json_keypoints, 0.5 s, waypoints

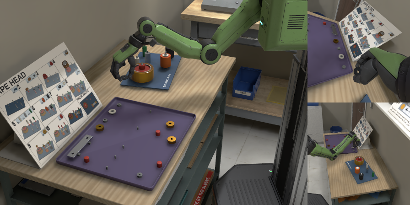R 663 -37 113, 1 0 -100, 94 33 1, 27, tips 15 26 124, 23 66 125, 7 68 125, -10 42 56. Base. Camera 589 1433 918, -2 -84 -54, -100 4 -2
{"arm": {"points": [662.5, -36.9, 232.8, 641.2, -44.2, 112.6, 685.2, -28.9, 112.9], "thumb": [15.1, 25.5, 124.0], "index": [23.4, 66.0, 125.1], "middle": [6.8, 68.2, 125.4], "ring": [-9.9, 42.1, 55.9]}, "base": [0.0, 0.0, 0.000]}

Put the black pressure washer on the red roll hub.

{"arm": {"points": [608.5, -160.8, 241.5, 591.6, -160.7, 121.6, 623.5, -161.3, 121.4], "thumb": [15.8, 37.5, 121.2], "index": [23.0, 61.6, 123.9], "middle": [6.6, 62.3, 123.3], "ring": [-9.9, 42.1, 55.8]}}
